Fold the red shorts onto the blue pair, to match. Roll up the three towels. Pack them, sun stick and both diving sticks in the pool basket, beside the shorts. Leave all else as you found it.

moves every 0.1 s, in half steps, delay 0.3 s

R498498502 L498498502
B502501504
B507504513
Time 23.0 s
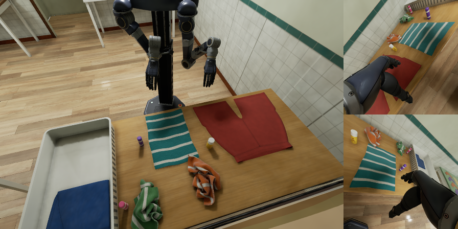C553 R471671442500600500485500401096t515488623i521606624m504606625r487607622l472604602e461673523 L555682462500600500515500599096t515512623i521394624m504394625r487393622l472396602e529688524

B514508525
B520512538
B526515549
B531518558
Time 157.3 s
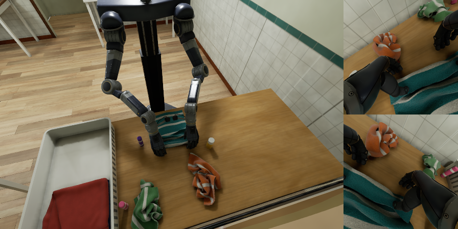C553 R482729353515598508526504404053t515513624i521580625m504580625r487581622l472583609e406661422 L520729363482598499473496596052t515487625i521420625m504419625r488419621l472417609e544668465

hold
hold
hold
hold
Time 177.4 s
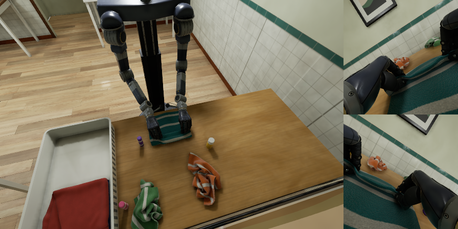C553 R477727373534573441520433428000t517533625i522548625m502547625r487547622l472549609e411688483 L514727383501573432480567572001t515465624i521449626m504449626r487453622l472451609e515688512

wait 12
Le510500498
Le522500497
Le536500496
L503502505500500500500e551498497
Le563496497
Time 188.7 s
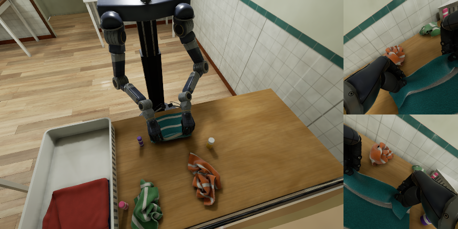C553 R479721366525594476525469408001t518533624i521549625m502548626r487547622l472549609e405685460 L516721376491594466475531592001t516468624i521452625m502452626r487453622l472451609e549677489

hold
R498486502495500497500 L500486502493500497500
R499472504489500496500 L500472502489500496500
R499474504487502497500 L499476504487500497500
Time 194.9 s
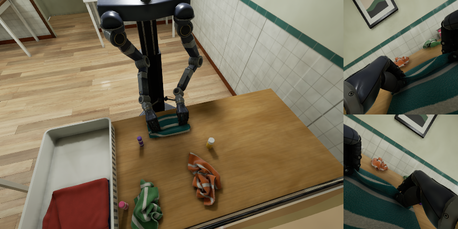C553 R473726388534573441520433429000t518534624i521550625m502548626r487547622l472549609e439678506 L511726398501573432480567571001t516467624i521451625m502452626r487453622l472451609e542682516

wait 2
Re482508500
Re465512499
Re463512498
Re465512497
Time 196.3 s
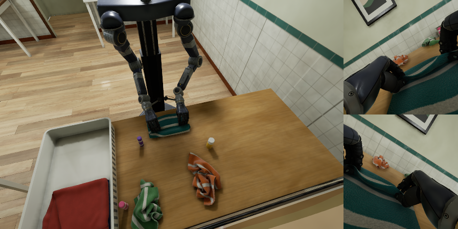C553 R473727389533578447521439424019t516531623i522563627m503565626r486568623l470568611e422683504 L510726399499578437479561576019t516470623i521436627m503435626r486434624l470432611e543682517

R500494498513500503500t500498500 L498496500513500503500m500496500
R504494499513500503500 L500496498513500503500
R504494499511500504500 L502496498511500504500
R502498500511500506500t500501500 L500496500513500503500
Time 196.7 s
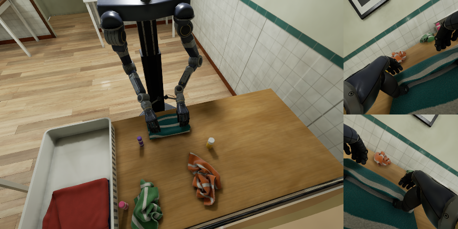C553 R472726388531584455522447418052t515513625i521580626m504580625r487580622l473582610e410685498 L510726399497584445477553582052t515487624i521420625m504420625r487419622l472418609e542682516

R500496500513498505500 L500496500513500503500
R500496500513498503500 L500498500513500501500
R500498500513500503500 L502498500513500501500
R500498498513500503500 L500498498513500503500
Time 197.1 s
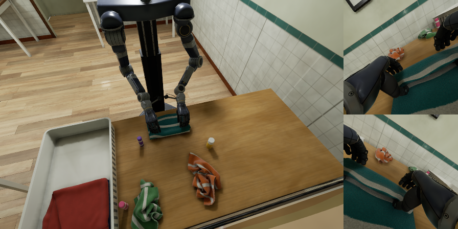C553 R473726388528589463524456413052t515513625i521580626m504580625r487581622l473583609e408686494 L510725398494589454476544587052t515487624i521420625m504420625r487419622l472418609e544682514

R500498498513500503500 L500498498511500504500e495504489
R500500500513500503500 L500498500511500504500
R498502502513500503500 L499500504513500503500
R499500504509500502500 L499500504511500502500
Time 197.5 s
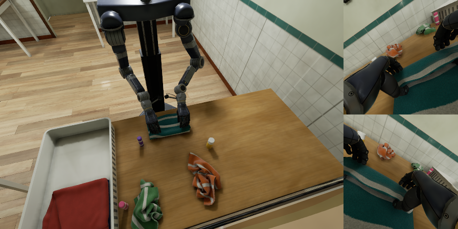C553 R473726388526593473525466409052t515514625i521580626m504580625r487581622l473583609e409687490 L510726398492593463475534591052t515487624i521420625m504420625r487419622l472418609e545682511

R498498502504500501500 L498500502504500501500
hold
hold
R500500502
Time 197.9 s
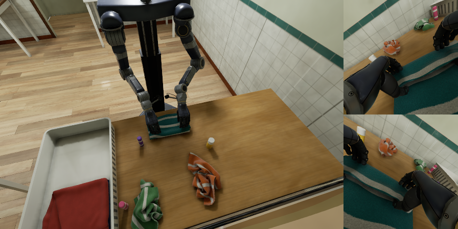C553 R473726388524595480526474407052t515514625i521580626m504580625r487581622l473583609e409687488 L510726399490595471475526593052t515487624i521420625m504420625r487419622l472418609e546681508

hold
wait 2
R493480495511500504500t500501500i500499500m500499500r500499499l500499500 L506482499513500503500t500496500i500502500m500501500r500501500l500501500
R490466490522500507500 L511468495524500507500t501492500i500504500m500502500
R493476479526500509500 L511478485528500508500t500499500i500501500m500501500
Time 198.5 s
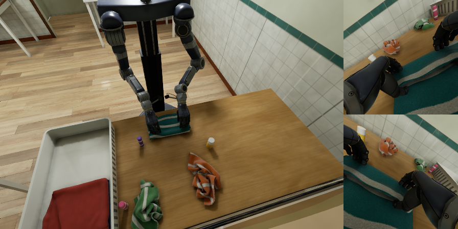C553 R473726388524595481526474407052t515514625i521580626m504580625r487581622l473583609e409687488 L510726399490595471475526593052t515487624i521420625m504420625r487419622l472418609e546681508

R496494470528500508500 L513496475528500508500
R497504460528500508500 L515504466528500506500
R498506455528500508500 L518504459528500506500
R500506461526500507500 L513506464526500509500
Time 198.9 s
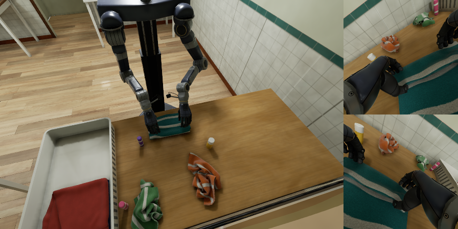C553 R471722386519598496527491404050t515514625i521580626m504579625r487579621l473582609e413688475 L512722397485598488473508596046t515483624i521422625m504421625r487420622l472418609e552677496

R500508473522500506500 L509508476522500507500
R499512488513500503500 L504512489511500504500
R498516498 L500516500
R499522504 L499520504500500500500
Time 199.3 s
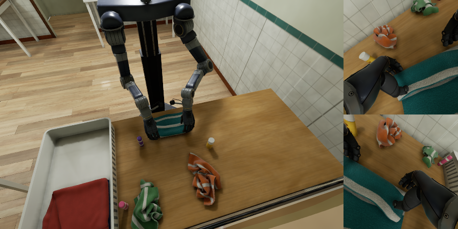C553 R471724377513598517526513404050t515514625i521579626m504579625r487579621l473582609e417685458 L515724389480597509474486595049t515485624i521421625m504421625r487420622l472418609e556669480

R499524504 L501522504
R500516500 L498516502
hold
hold
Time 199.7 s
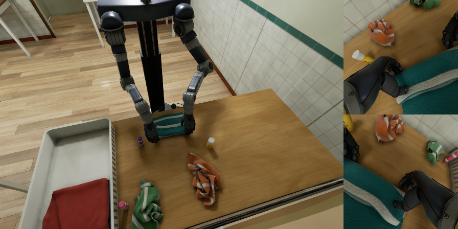C553 R471728377512597521526517405050t515514625i521579626m504579625r487579621l473582609e417685458 L516728389479597512474482595049t515485624i521421625m504421625r487420622l472418609e555670479

hold
hold
R498500502 L500500502
hold
hold
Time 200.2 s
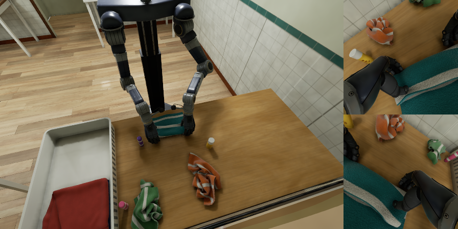C553 R471729376512597521526517405050t515514625i521579626m504579625r487579621l473582609e418685457 L516730389479597512474482595049t515485624i521421625m504421625r487420622l472418609e554670479

R500502502 L498502502
hold
Rt500501499
hold
R498500502
hold
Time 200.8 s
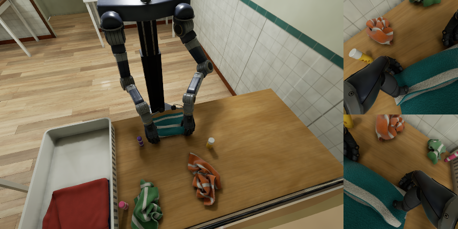C553 R471730376512597521526517405050t515514624i521579626m504579625r487579621l473582609e418685458 L516730389479597512474482595049t515485624i521421625m504421625r487420622l472418609e554670479

Lt500501501
Rt500504501i500496500m500495500r500496500l500496500 Lt500496500i500504500m500504500r500504500l500505500
R500500500t500505501i500495500r500495500 L500500498i500505500r500505500l500506500
R502500498i500494500m500495500l500496500 L499502496t500495500i500505500m500505500r500505500l500506500
R501500496t500505500i500494500m500495500r500496500l500496500 L501502496t500496500i500505500m500504500r500505500l500506500
R501502494t500505500i500494500m500495500r500496500l500495500 L501502496t500496500i500504500m500504500r500505500l500506500
R501502494t500505500i500494500m500495500r500496500l500495500 L501502496t500495500i500504500m500504500r500505500l500506500
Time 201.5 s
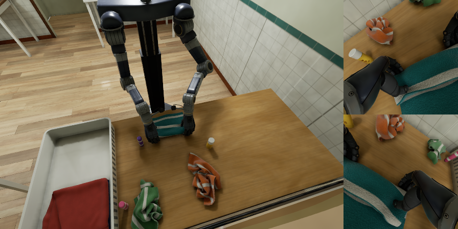C553 R471730376512597521526517405043t515517625i521575626m504574625r487575621l473578609e418685457 L516730388479597512474482595043t515483624i521425625m504425625r487424622l472424609e554670479

R501502496t500506500i500494500m500495500r500496500l500495500 L499502496i500505500m500504500r500505500l500505500
R502502498t500506500i500494500m500495500r500496500l500495500 L499502496t500494500m500504501r500505500l500505500
R501504496t500507500i500494500m500495500r500496500l500495500 L501502496t500494500i500505500m500504501r500505500l501505500
R501504496t500508500i500494500m500494500r500496500l500495500 L501502496t500493499i500505500m500504500r500505500l501505500
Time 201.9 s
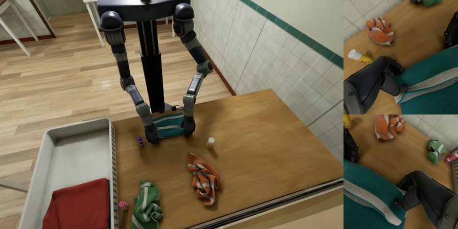C553 R472730375512597521526517405033t515519625i521567626m504568626r487570621l473572609e418684456 L516730387479597512474482595036t515481625i521430625m504430625r487431622l472432609e554670477

R501504496t500504499i500494500m500494500r500496500l500495500 L501504496t500492499i500505500m500505500r500505500l500505500
R501504496i500493500m500494500r500496500l500495500 L501504496t500497499i500505500m500505500r500506500l500504500
R501506496i500493500m500494500r500496500l500495500 L501504496i500506500m500505500r500506500l500504500
R501506496i500492499m500494499r500496500l500495500 L501504496i500506500m500505500r500506500l500505500
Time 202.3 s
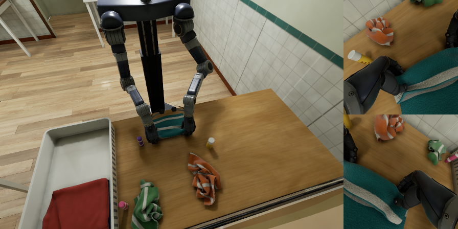C553 R472730374512597521526517405024t516522626i521560626m504561626r487565621l472565609e418684455 L516731386479597512474482595028t515479625i521435626m504435625r487437622l473438609e554669476

R501504496i500492498m500494499r500496500l500495500 L501504496t500496500i500507500m500505500r500506500l500505500
R501504496i500492498m500494499r500496500l500495500 L501502496i500507500m500505500r500506499l500505500
R501504496m500495500r500496500l500494500 L501504496i500508499m500505500r500507499l500505500
R501504496m500495500r500496500l500494500 L501504496i500509498m500506499r500506500l500505500
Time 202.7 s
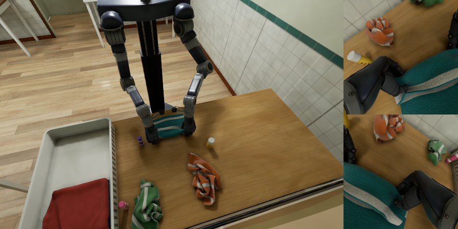C553 R472730372512597521526517405019t515519625i521552626m504554625r487560621l472559609e419683454 L517731385479597512474482595027t515483625i521441626m504441625r487444622l472444609e554669475

R499504496t500508499i500501500m500501500r500494500l500493500 L501502496t500493499i500508498m500506500r500506500l500504500
R500504498t501520496i499495498m500498498r500491500 Li500507499m500506500
Rt502531492i498489495m501495497 L500504500m500506500
Rt503536488i498485493m501491496 L500504500t500484498m500502498
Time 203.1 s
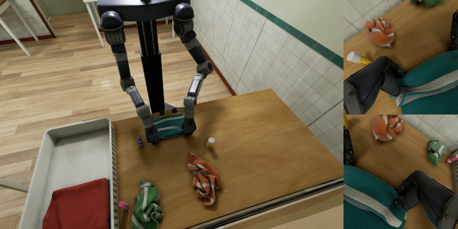C553 R473730371512597521526517405014t516519625i521547625m504549625r487555621l472551610e419683452 L517731384478597512474482595024t515486625i522448626m504447626r487450622l472450609e553668474

Rt503532488i500485492 Lt502470494i498510496m500506496
R498504500t503532488i501484492m500492496 Lt503459489i498515493m500509495
Rm500491496 Lt503457487i498517492
Rt502532488 Lt503459487i499517492m501510495
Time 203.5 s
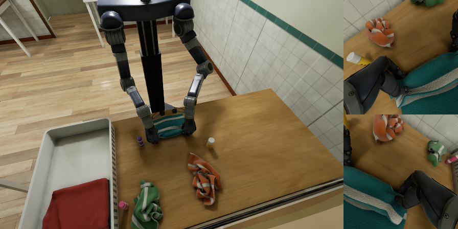C553 R473730371512597521526517405003t516529624i520547624m505548625r487547621l472549609e419683452 L517731383478597512474482595019t515485625i521451625m504449625r487452622l472451609e553668474

Lt503459487i500517492m502511495
Rt502532487 Lm502512495
Lt503460486i498518491
R497498503496500499500 L504498501493500497500t503460486
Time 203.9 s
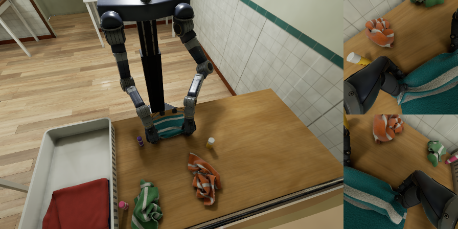C553 R473730371513597521526517405002t516530624i520548625m502547625r487547621l472549609e419683452 L517731383478597512474482595014t516479625i521452625m504450626r487452622l472451609e553668474

R496486501487500497500 L506484501485498495500
R496478499481500496500 L506476501478498494500t503461486
R495476497476502495500t502532487 L506474499476500493500
R498478492479502496500 L507476492480500492500
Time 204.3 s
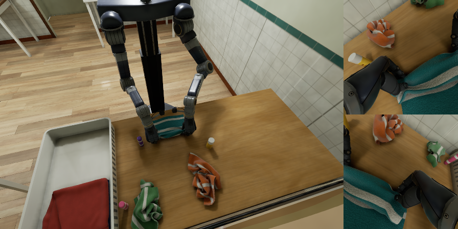C553 R473729371514598517527513404002t516530624i520548625m502546625r487547621l472549609e418684454 L517729383480598507473487596010t516476625i521452625m504450627r487452622l472451609e554669476

R501482484485500497500i498482491 L507480484485500495500
R505488474489498496500 L507486476487500497500m501513493
R505490468489500496500 L510490469489500496500
R506490470489500498500 L510488469489500496500
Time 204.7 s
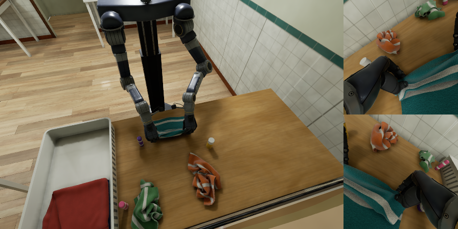C553 R473724368517599502526498404001t517531624i521549625m502546625r487547621l472549609e417685459 L519724380484598493473503596008t518473625i522451625m504449627r487452622l472451609e553672481

R505488476489500498500 L507488478489500498500e502492489
R501490487487500497500 L504490489487500497500e500500502
R498490500482500494500 L502490500480498494500
R494492511478500493500 L499490513478498494500
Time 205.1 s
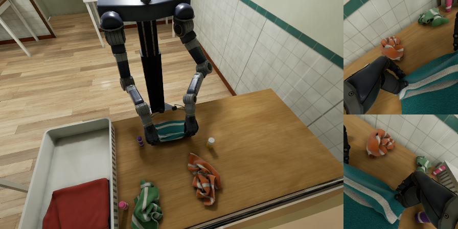C553 R475722361519598494526490404001t517532624i522549625m502546625r487547621l472549609e418684456 L521722373486598485474511596008t519473625i522451625m509450627r487452622l472451609e553671479

R492492520476500493500 L495490524476500493500
R494494520481500496500 L494494522480500494500m496513493
R496496511
hold
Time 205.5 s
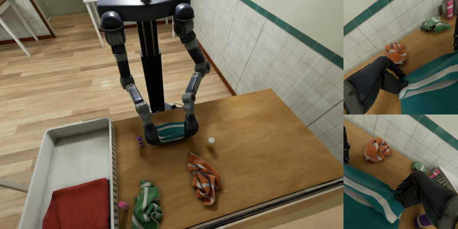C553 R474720362524595479526473407001t517532624i522549625m502546625r487547621l472549609e416686464 L521720374491595470474527593008t519472624i522450626m509449628r487452622l472451609e550676488

R500502498500500500500
hold
hold
L499496504
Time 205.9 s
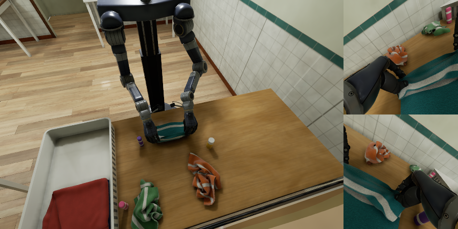C553 R474720363524594476525470408001t518532624i522550625m502547625r487547621l472549609e415687467 L520720375492594466474531592008t520472624i522450626m509449628r487452622l472451609e548678490

R495492507496500499500 L498496509496500499500
R495484513491500498500 L495496513489500498500
R492480520489500496500 L494496520487500497500
R492482520487500495500 L493494522487502497500
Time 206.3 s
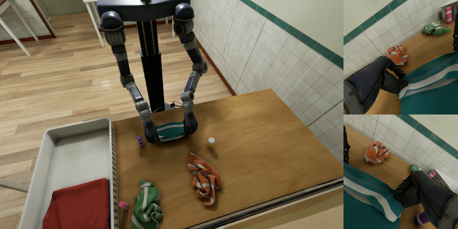C553 R474719363525593474525468409001t518532624i522550625m502547625r487547621l472549609e415687468 L520720376492593465475532591008t520472624i522450626m509449628r487452622l472451609e547679491

R491492523485500495500 L493496522487500497500
R491498524487500497500 L493500524487500497500e458518542
R491502524487500497500 L493504526487500497500e453518545
R491502526487500497500 L493504524487500497500e440518546
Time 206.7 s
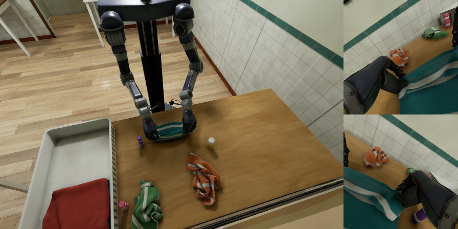C553 R473716367528590465524459412001t518532624i522550625m502547625r487547621l472549609e413688475 L519719380494590456476541588007t520472624i522450626m509449628r487452622l472451609e540683500

R489504527487500497500 L493502524487500495500e441512541
R489504525487500497500 L495502524487500495500e459506536
R491506524487500497500 L494502522487500497500e474502530
R493508522489500496500 L494504520487498499500e489500525
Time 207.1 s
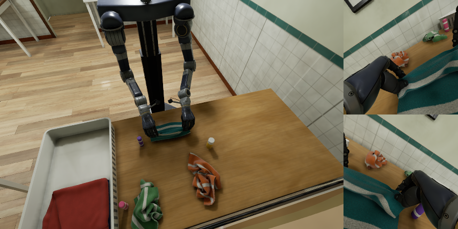C553 R471717372530585457523450417001t518533624i522550626m502547625r487547621l472549609e411688484 L517720384497585448477550583007t520471624i522450626m509449628r487452622l472451609e528687510

R491512523489500498500 L494506522489498498500e503496522
R489514523489500498500 L495510524491500496500e511496520
R491514524491500496500 L495510524491500496500
R491516524491500498500 L494512522489500498500
